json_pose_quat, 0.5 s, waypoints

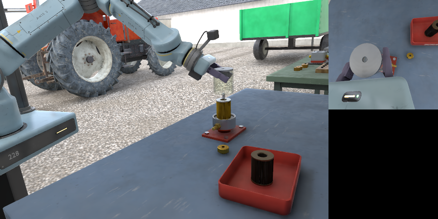R 712 259 182, 85 1 -53, 2 -100 1, 58. Base. Camera 850 -453 324, -41 86 -30, 91 40 -9
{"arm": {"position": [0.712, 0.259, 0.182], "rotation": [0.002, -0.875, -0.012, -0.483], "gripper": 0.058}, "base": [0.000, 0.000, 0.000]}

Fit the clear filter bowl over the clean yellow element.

{"arm": {"position": [0.712, 0.259, 0.116], "rotation": [0.002, -0.875, -0.012, -0.484], "gripper": 0.052}}
